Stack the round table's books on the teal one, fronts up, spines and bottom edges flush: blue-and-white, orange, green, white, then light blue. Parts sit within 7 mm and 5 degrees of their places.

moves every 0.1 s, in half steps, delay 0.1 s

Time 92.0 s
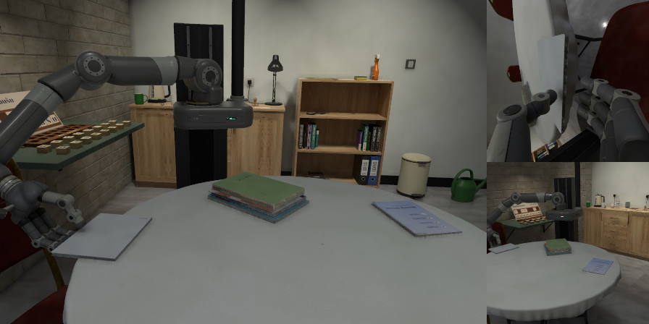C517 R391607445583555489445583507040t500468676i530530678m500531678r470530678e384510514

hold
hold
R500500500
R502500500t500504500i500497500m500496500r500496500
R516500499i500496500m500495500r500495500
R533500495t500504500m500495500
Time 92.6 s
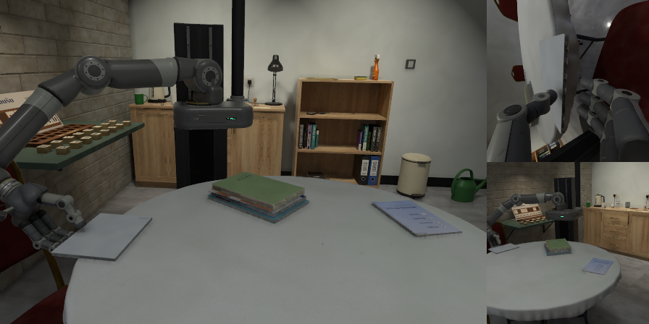C517 R391607445584553489447585507038t500469676i530529678m500529678r470529678e384512515

R539500496t500504500i500496500m500495500r500495500
R535500496t500504500i500496500m500495500r500495500
R527500498t500504500i500496500m500495500
R516500499t500504500i500496500m500495500r500495500
R506500499t500504500i500496500m500495500r500495500
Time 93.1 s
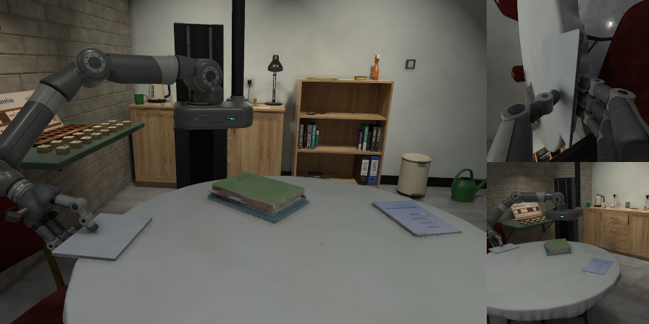C517 R400607444584553489447585507025t500474676i530523678m500522678r470522678e385507514

Rt500504500i500496500m500495500
Rt500504500i500496500m500495500r500495500
Rt500504500i500496500m500495500r500495500
Rt500499500i500496500m500495500
Ri500496500m500495500r500495500
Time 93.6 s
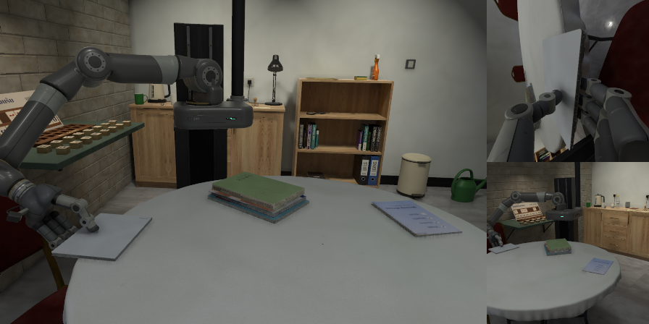C517 R401607444584553489447585507013t500478676i530518678m500515678r470515678e385506514

Ri500496500m500495500r500495500
Ri500496500m500494500r500495500
R502500500i500496500m500495500r500495500
R502498500i500496500m500499499r500496500
R504488499i500496500m500500499r500500499
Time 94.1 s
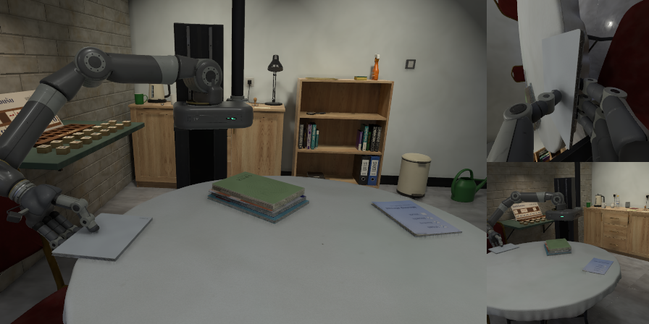C517 R401607444584553489447585507010t500476676i530512678m500509679r470510678e385506514

R506476499i500496500r500501499
R508458499i500501500m500499500r500498499
R510440500t500511496i500496498m500493498r500492498
R516422501t500522491i500490495m500487495r500486495
R525412508500496500500t500529486i500485493m500483492r500483492e507422517
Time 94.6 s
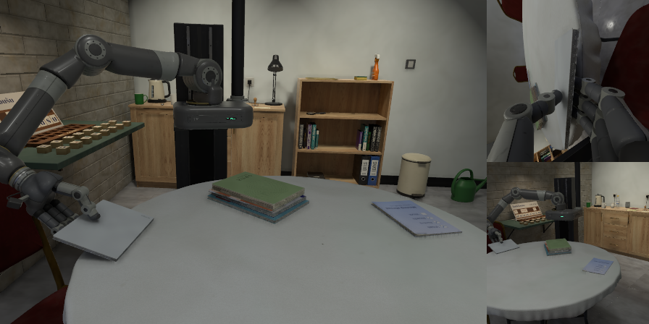C517 R403597444584553488447585507005t500480675i530509677m500508678r470507678e385498515

R547426524500486498500r500485493
R570450540500478498500t500527487
R585470548502474498500r500486494
R589476551502472498500t500526487
R589480551500472498500
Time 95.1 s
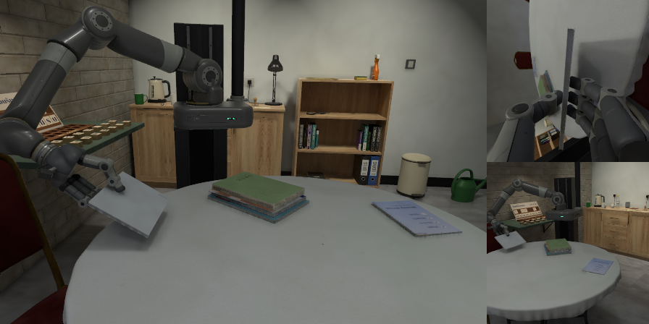C517 R420582453585553502447585499002t500481674i530507676m500506677r470505677e390478517

R589482549500472498500e523466496
R589484551500472498500
R591486551500472498500
R591488551500472498500
R591488549500472498500
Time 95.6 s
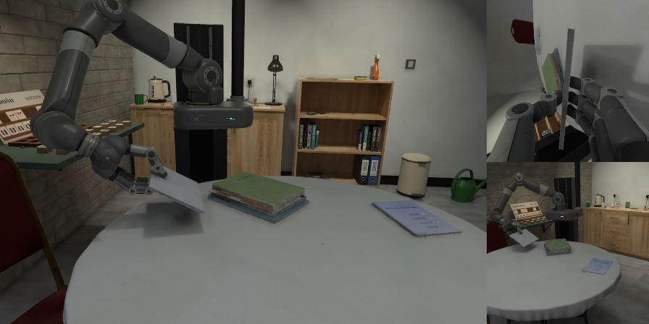C517 R445577467582553523449585485002t500481674i530507676m500506677r470505677e398467516

R589486551502474498500
R589488551502474498500
R591490551500474498500e535482483
R591492551500472500500e535486481
R589492551500472500500
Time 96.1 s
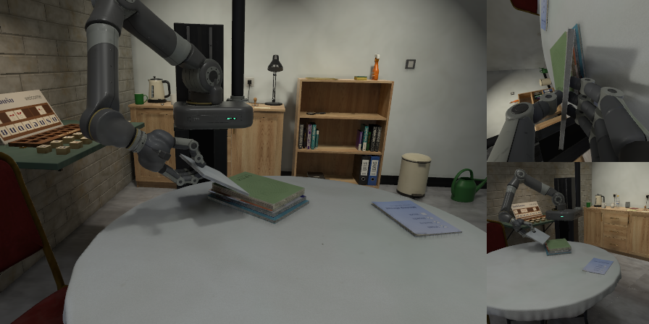C517 R470575482573552543455585473002t500481674i530507676m500506677r470505677e408460511

R591494551500474498500
R591498551502474498500
R587502551502474500500
R578506543500478500500
R565512535500482498500
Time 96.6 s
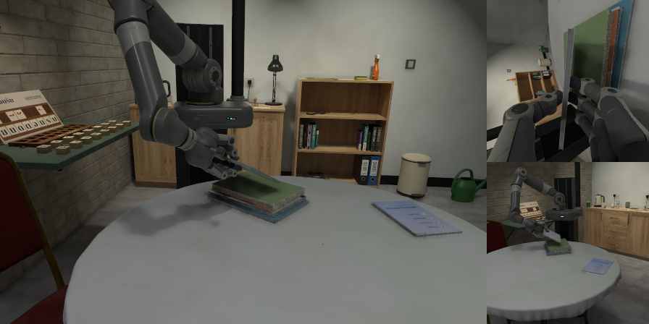C517 R494574496560552561463586463002t500481674i530507676m500506677r470505677e421458503

R542518525500488498500
R524522514500494500500
R511514506500498500500
hold
hold
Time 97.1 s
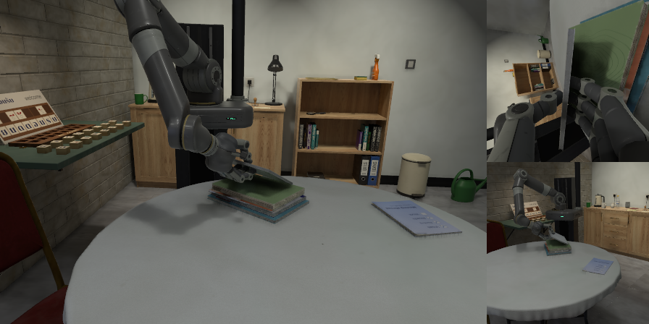C517 R503579501555552566467586461002t500481674i530507676m500506677r470505677e428461497

hold
R498512500t500514495i500493498m500493497r500492497e491514494
R498520500t500501500i500499500m500499500r500499500
R496518497493500505500t500499500i500501500m500501500r500501500
R497510495486500512500t500498500i500503500m500503500r500502500
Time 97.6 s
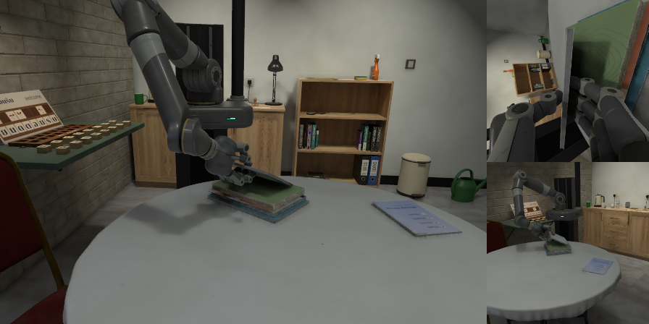C517 R502581501555552565466585460004t500480675i530508677m500507678r470507678e427464496

R498504498484500514500t500497499i500504499m500504499r500503499
R498504498482500513500t500491500i500513500m500513500r500512499
R497508495481500515500t500483501i500520501m500521500r500519499
R497512495483500515500t500487501r500520499
R497512495484500514500t500494501r500522499
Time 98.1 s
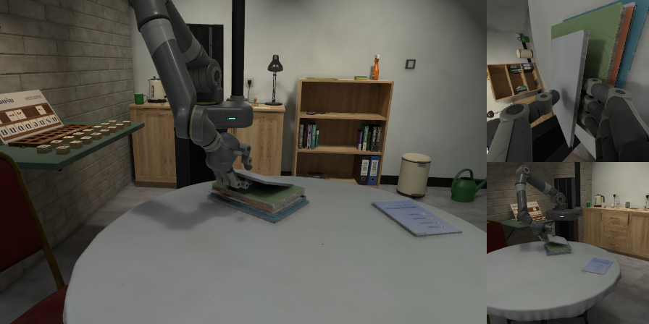C517 R502584499547569556456573447030t500470675i530523677m500523678r470521677e433454500

R497512495484500514500r500517499
R497506495481500515500t500502500r500509500
R495502493481500515500i500501500r500497501
R485502483479500519500t500501500r500492501
R476504474476500520500r500492501
